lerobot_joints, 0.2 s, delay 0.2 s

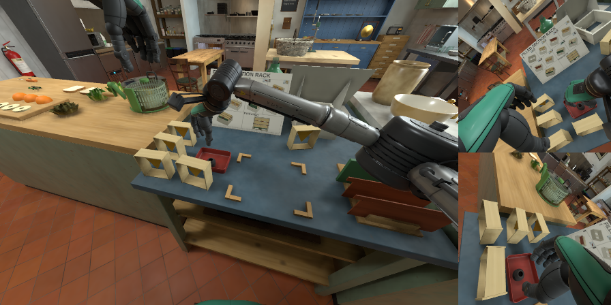R joints 91 17 -75 89 -117 72 -145, 542 91 180, 1 0 -100, 80 60 1, 41, tips 15 18 124, 21 74 125, 4 75 126, -12 76 122, -28 77 109. L joints 103 45 -49 98 76 -105 34, 506 190 402, 0 0 -100, -98 21 -1, 68, tips 15 -5 124, 21 -88 126, 4 -88 126, -13 -89 122, -28 -91 109. Torso joints 245. Base. Head 1 34. Camera 143 2 465, 75 1 -66, 2 -100 0
{"right_j1.pos": 91.3, "right_j2.pos": 16.6, "right_j3.pos": -74.9, "right_j4.pos": 89.0, "right_j5.pos": -117.0, "right_j6.pos": 72.0, "right_j7.pos": -145.1, "right_grip.pos": 43, "right_thumb_x.pos": 15.0, "right_thumb_y.pos": 18.3, "right_thumb_z.pos": 124.4, "right_index_x.pos": 21.5, "right_index_y.pos": 74.3, "right_index_z.pos": 125.4, "right_middle_x.pos": 4.0, "right_middle_y.pos": 74.9, "right_middle_z.pos": 125.6, "right_ring_x.pos": -12.4, "right_ring_y.pos": 75.6, "right_ring_z.pos": 122.0, "right_little_x.pos": -27.7, "right_little_y.pos": 77.1, "right_little_z.pos": 109.4, "left_j1.pos": 103.2, "left_j2.pos": 45.5, "left_j3.pos": -49.3, "left_j4.pos": 98.0, "left_j5.pos": 76.3, "left_j6.pos": -104.5, "left_j7.pos": 33.9, "left_grip.pos": 71, "left_thumb_x.pos": 14.8, "left_thumb_y.pos": -5.3, "left_thumb_z.pos": 124.3, "left_index_x.pos": 20.8, "left_index_y.pos": -88.3, "left_index_z.pos": 125.7, "left_middle_x.pos": 3.6, "left_middle_y.pos": -88.5, "left_middle_z.pos": 125.6, "left_ring_x.pos": -12.8, "left_ring_y.pos": -89.2, "left_ring_z.pos": 122.0, "left_little_x.pos": -27.7, "left_little_y.pos": -90.7, "left_little_z.pos": 108.6, "t1.pos": 245.2, "forward.pos": 0.0, "left.pos": 0.0, "turn_left.pos": 0.0, "pan.pos": 1.0, "tilt.pos": 34.0}

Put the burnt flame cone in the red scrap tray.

{"done": true}
